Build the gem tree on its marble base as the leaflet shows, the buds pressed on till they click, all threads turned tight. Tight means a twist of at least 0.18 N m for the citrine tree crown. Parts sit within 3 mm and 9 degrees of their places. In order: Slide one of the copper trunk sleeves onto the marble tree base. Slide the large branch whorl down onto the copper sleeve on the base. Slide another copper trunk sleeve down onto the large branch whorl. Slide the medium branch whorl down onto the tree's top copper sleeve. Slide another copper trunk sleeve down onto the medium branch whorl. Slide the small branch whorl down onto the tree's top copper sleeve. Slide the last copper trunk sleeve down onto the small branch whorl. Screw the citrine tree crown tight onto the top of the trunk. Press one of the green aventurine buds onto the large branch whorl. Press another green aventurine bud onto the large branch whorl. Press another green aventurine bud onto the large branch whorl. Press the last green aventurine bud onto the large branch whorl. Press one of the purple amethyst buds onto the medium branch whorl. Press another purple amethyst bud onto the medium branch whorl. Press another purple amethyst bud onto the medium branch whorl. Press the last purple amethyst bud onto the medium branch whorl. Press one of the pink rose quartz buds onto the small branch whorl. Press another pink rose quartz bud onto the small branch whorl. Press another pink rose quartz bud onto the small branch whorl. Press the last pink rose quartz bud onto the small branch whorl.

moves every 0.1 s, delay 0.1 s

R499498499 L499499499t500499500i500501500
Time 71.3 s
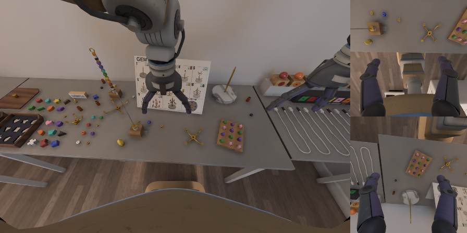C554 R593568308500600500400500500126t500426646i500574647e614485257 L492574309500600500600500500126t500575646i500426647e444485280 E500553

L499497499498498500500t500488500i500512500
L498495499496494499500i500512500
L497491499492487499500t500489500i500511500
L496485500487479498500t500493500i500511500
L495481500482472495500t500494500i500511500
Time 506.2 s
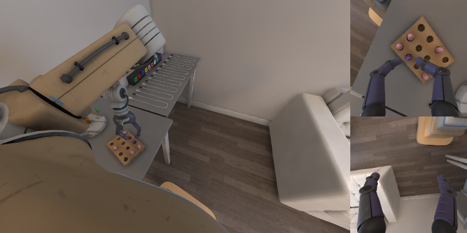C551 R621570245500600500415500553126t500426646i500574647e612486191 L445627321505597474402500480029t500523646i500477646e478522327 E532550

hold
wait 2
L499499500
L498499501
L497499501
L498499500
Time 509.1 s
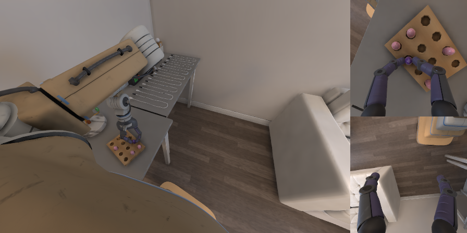C551 R621570245500600500415500553126t500426646i500574647e612486191 L444637322505597475402500479013t500515646i500485647e477531329 E532550

Lt500484492i500523488
Lt500482492i500526487
hold
Lt500483492
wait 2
L500496500
L499491500500501500500
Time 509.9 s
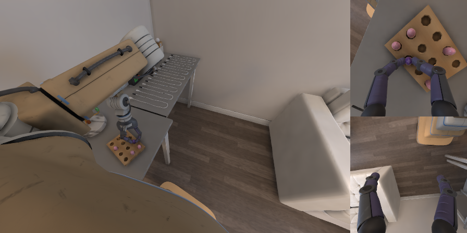C551 R621570245500600500415500553126t500426646i500574647e612486191 L444637322505597475402500479010t500514645i500487646e477530329 E532550

L496483500500504500500t500488495i500518492
L493475502500508500500t500493497i500511496e502480496
L486468505501517500500e502476494
L478463508501526500500e503476493
L471463510501535500500t500491497i500513495e502480493
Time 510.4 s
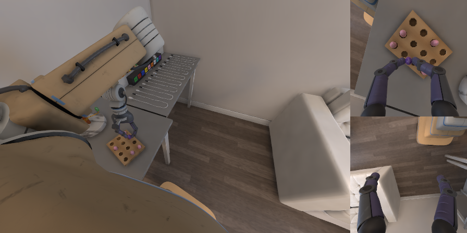C551 R621570245500600500415500553126t500426646i500574647e612487191 L437621325497597476401500511011t500514645i500487646e478520326 E532550

L464464510501541500500t500489496i500515494
L459465509501545500500t500487495i500518492
L457468508501546500500t500486494i500521491
L455470507501547499500t500484493i500523489
L454472506500547499500t500483492i500525487
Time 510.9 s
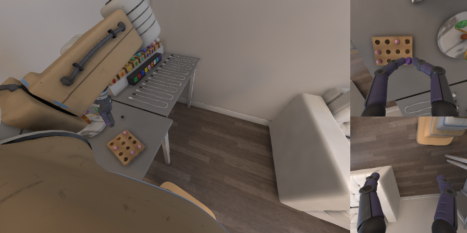C551 R621570245500600500415500553126t500426646i500574647e612486191 L414604330483598488441500581010t500514646i500487646e474512326 E532550

L455475505500547500500e477487506
L457477504500547500500i500525487
L461483503500546501500
L463488502500546501500
L465492501500547501500
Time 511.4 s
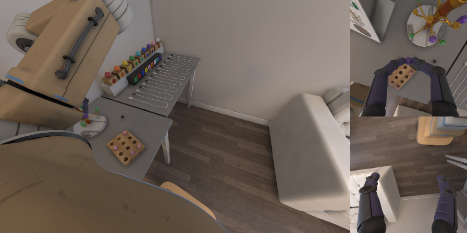C551 R621570245500600500415500553126t500426646i500574647e612486191 L393594333480598505523500597010t500514645i500487646e458506330 E532550

L467495499501546501500
L468497499501547501500
L469498500501547501500
L470500502501547501500e449496496
L473503503502545502500e453500494
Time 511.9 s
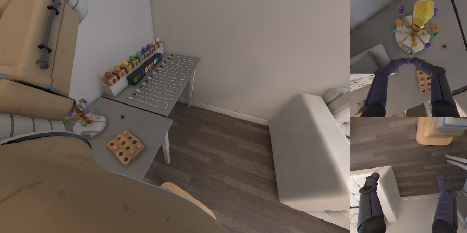C551 R621570245500600500415500553126t500426646i500574647e612486191 L378594334489598519585500552010t500514645i500487646e432503330 E532550

L477506504503541502500e457503492
L482507504503536501500t500485493i500523489e461500488
L489505503502525500500t500486494i500520491e474498490
L493503502501515500500t500488495i500518492
L497501500501507501500t500493498i500511496
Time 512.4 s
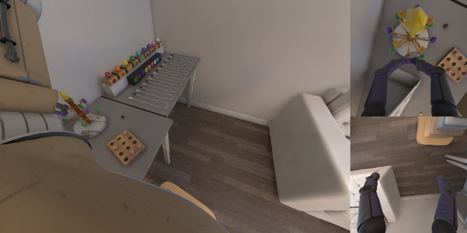C551 R621570245500600500415500553126t500426646i500574647e613487191 L370598336501597525600499499010t500514646i500487646e414504326 E532550

L500499499t500493497
hold
hold
hold
hold
L501498498
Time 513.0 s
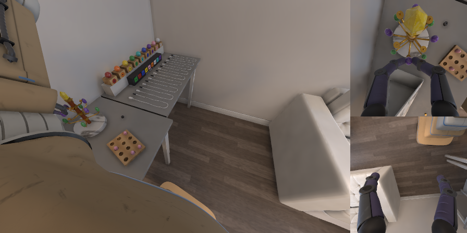C551 R621570245500600500415500553126t500426646i500574647e613486191 L369598336501597526600500497011t500514646i500487646e414504326 E532550

hold
hold
hold
L500503500
L499507501
L499508501
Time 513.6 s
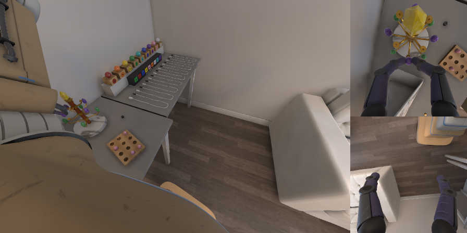C551 R621570245500600500415500553126t500426646i500574647e613486191 L369600337501597526600500497011t500514646i500487646e414505326 E532550

L500506499
L500506498
L500506499
L500506499
L501504499
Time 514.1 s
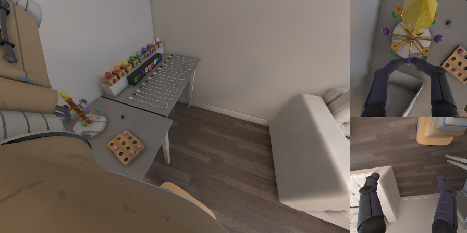C551 R621570245500600500415500553126t500426646i500574647e613487191 L369604337501597526600500497011t500514646i500487646e412507327 E532550

L501501499
Lt500491496i500514494
Lt500489496i500517493
Lt500487495i500520491
L500501498t500483492i500526487
L500505498t500474486i500537476
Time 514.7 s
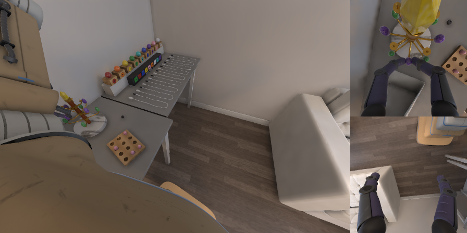C551 R621570245500600500415500553126t500426646i500574647e612487191 L369605337500597526600500497010t500514645i500487646e412508327 E532550

L500508498t500471483i500541472
L500507499t500472484
Lt500472484
L500501499
L500496498
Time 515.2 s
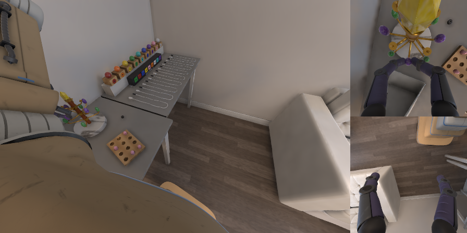C551 R621570245500600500415500553126t500426646i500574647e612487191 L369605337500597526600501497009t500513645i500487645e412508327 E532550

L500495499
Lt500474485i500538476
Lt500473484i500539475
Lt500471483i500540473
Lt500478488i500532481
Lt500492497i500512495
L500496498t500501500i500499500
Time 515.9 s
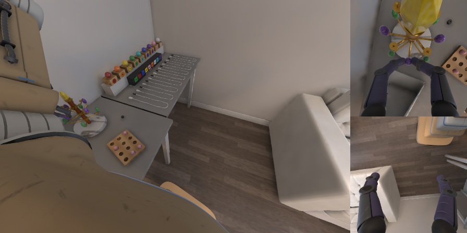C551 R621570245500600500415500553126t500426646i500574647e613486191 L369605337500597526600500497010t500514645i500487646e413508327 E532550

Lt500503500i500497500
Lt500504500i500496500
Lt500508500i500492500
hold
hold
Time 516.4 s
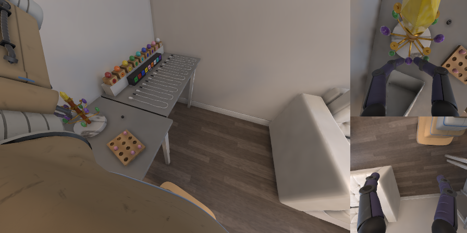C551 R621570245500600500415500553126t500426646i500574647e613487191 L369604337501597526600500497028t500523645i500478646e412507327 E532550

hold
hold
Lt500500501
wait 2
L501495498
L501490497500498500500
L502486493499491499500
L502484489498482499500
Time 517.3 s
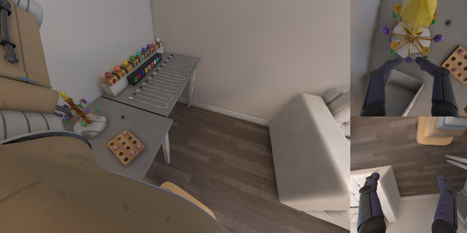C551 R621570245500600500415500553126t500426646i500574647e613486191 L370602336500597526600500500030t500524646i500477646e414505326 E532550

L505485487498472500500
L507489485499463500500
L509495486499458500500e528492504
L509499487499455500500
L509501489500454500500
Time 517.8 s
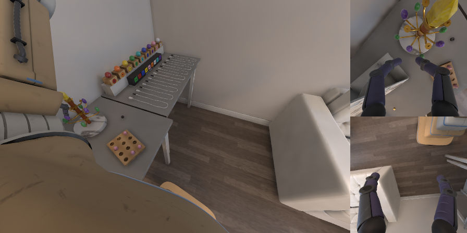C551 R621570245500600500415500553126t500426646i500574647e613487191 L372597329486597519581500559030t500523646i500477646e427501329 E532550

L510501490500454500500
L509501490500453499500
L509502490500453499500
L508502490499453500500
L508501490499453500500e514502501
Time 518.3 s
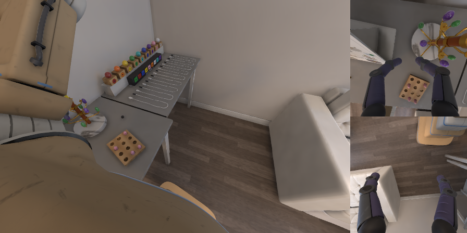C551 R621570245500600500415500553126t500426646i500574647e612487191 L377599323477597499497500600030t500523646i500477646e440504331 E532550

L509502491500452500500e507499499
L510503491500452500500e502499499
L512505491499453501500
L514508492499452501500
L518511493498453501500
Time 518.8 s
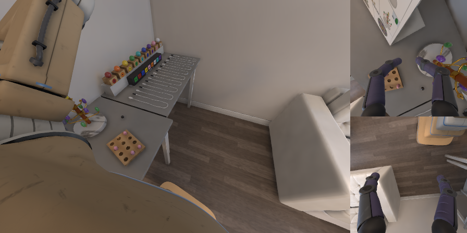C551 R621570245500600500415500553126t500426646i500574647e612486191 L384602318485597480420500560030t500523646i500477646e441504331 E532550

L520512494497454501500
L521513494497453501500
L521514493497453500500e480496498
L522514492497452500500e473496495
L522514493497452499500
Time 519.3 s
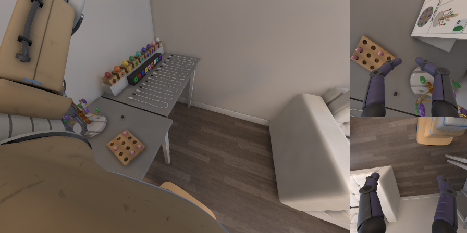C551 R621570245500600500415500553126t500426646i500574647e612486191 L396610315507595471403500477030t500523646i500477646e432503330 E532550

L524515493497453498500
L525517493496454497500
L529520494495454495500
L533522495495455493500
L533521495496459491500
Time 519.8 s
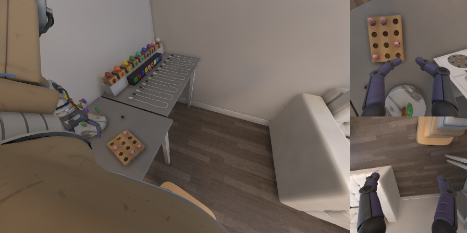C551 R621569245500600500415500553126t500426646i500574647e612486191 L410619312533592479447500415030t500523646i500477646e414506327 E532550

L530519496498465491500
L521514497499475494500
L513508498499484496500
L506502498500493498500
L502500498
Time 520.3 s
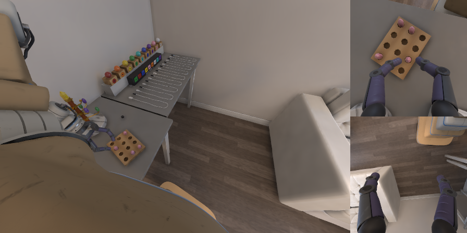C551 R621569245500600500415500553126t500426646i500574647e613486191 L423627312550586496494499400030t500523646i500477646e402513323 E532550

L500499499
hold
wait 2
L500502499
L500506499
L500511499
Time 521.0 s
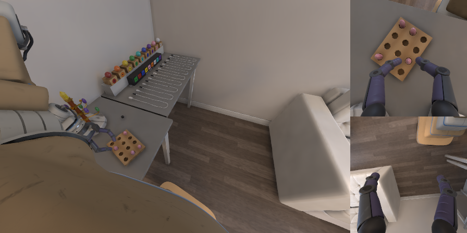C551 R621570245500600500415500553126t500426646i500574647e612486191 L423629312550586497494500400030t500523646i500477646e401515323 E532550

L500515499
L500516500
L500514499
L500509499
L500505499
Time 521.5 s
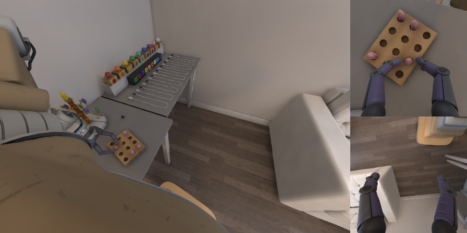C551 R621569245500600500415500553126t500426646i500574647e613486191 L423637312550586497494500400030t500523646i500477646e396522322 E532550

L500502499
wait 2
Lt500501500
Lt500495500i500504501
hold
Li500504500
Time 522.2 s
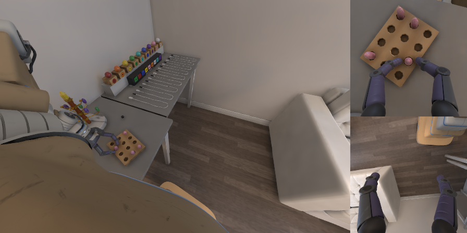C551 R621570245500600500415500553126t500426646i500574647e612486191 L423637312550586496494500400027t500522646i500478647e396522322 E532550

Lt500495500i500506500
Lt500495500
Lt500495500i500505500
Lt500494500i500505500
Lt500494500i500505500
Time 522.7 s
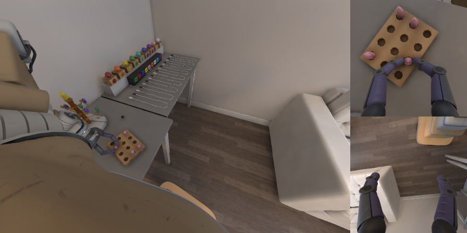C551 R621570245500600500415500553126t500426646i500574647e612486192 L423637312550586496494499400015t500516647i500484647e396522322 E532550

Lt500496500i500501500
Lt500492496i500511495
Lt500486493i500521490
Lt500481490i500528485
Li500526487
hold
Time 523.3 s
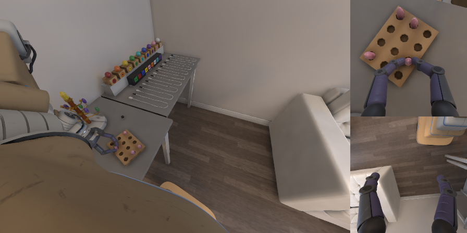C551 R621570245500600500415500553126t500426646i500574647e612486191 L423637312550586496494499400010t500513646i500486646e396522322 E532550

hold
L500496499
L500491500
L499481501501503500500t500485493i500523489
L497472502501508500500t500491496i500515494
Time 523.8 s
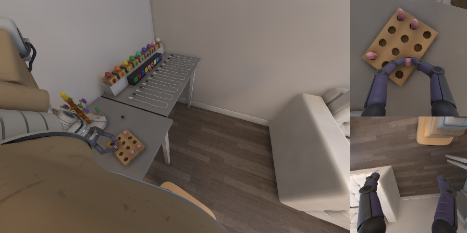C551 R621569245500600500415500553126t500426646i500574647e613486191 L422632312550587496491500400010t500513646i500486646e399519323 E532550

L494463505500517500500t500492497i500513495
L490456509500526500500t500489496i500516494
L486451513500535500500t500487495i500519492
L483448515500541500500t500485493i500521490
L482449516499544500500t500484492i500524488
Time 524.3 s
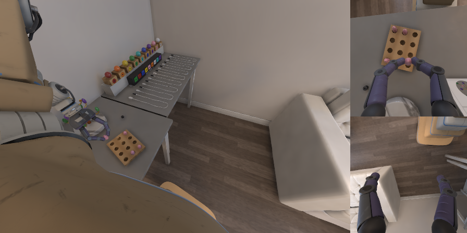C551 R621570245500600500415500553126t500426646i500574647e612486191 L415608318538587469437501423010t500513646i500486646e418501326 E532550

L480450517499545500500t500482492i500526487
L479451517499545500500
L478450516500546500500t500483492
L478450515500546500500
L479452515499545500500
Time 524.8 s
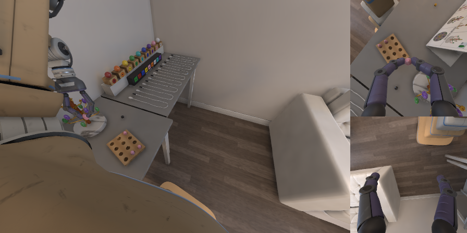C551 R621570245500600500415500553126t500426646i500574647e612486191 L403582327502587451400500495010t500512646i500486646e440494325 E532550

L478456516499545500500
L477462517499546500500
L475473520499547500500
L474484522499546501500
L473492524500546501500
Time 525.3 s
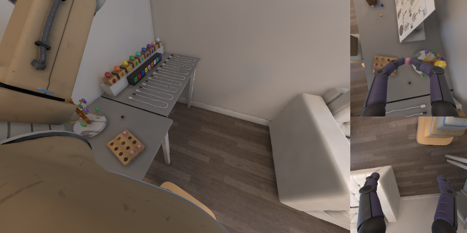C551 R621570245500600500415500553126t500426646i500574647e612486191 L390567338467587463425500566010t500512646i500486646e458499326 E532550

L472497525500546500500
L471499525500546500500e507515506
L469500525501547501500
L471501523501545501500
L472504522501546500500
